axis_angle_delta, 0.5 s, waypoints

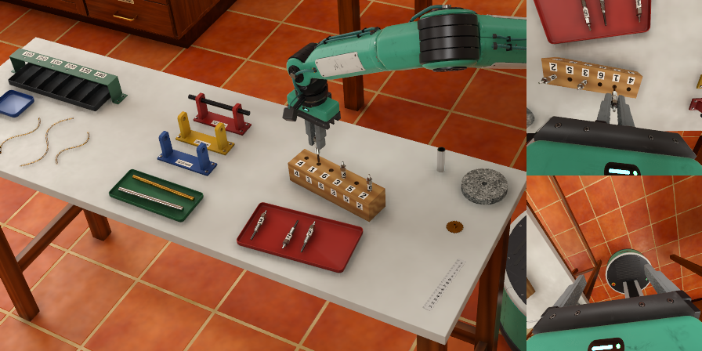R 491 97 267, 0 0 -100, 0 -100 0, 110. L 487 596 124, 0 0 -100, 100 -2 0, 12. Camera -501 1694 1398, 54 -50 -68, -75 -65 -12

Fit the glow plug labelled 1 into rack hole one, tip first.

right position: 0.1 0.0 0.0; rotation: 0.86 -0.49 0.13 0.1
left position: 0.0 0.0 -4.6; rotation: 0.53 0.85 -0.02 0.2; gripper: 0.0
